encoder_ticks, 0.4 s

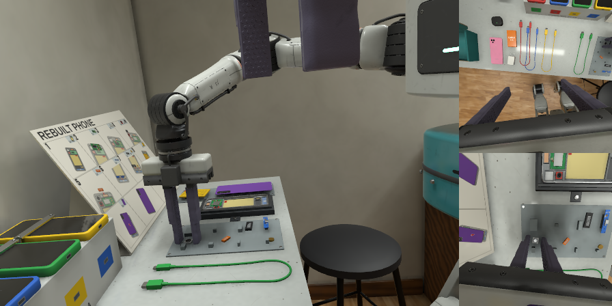R joints 100 47 -116 88 -82 72 -30, 509 -293 17, 0 0 -100, -93 36 0, 27. L joints 133 29 -103 90 -53 99 -120, 422 126 326, 0 0 -100, 0 -100 0, 128. Torso joints 274. Camera 494 344 313, -14 -97 -21, -98 16 -11
3184,2580,727,3050,1111,2862,1703,27,3558,2375,878,3071,1445,3173,681,128,274

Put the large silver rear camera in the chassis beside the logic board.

3183,2580,727,3050,1111,2862,1704,11,3558,2375,878,3071,1445,3173,681,128,274
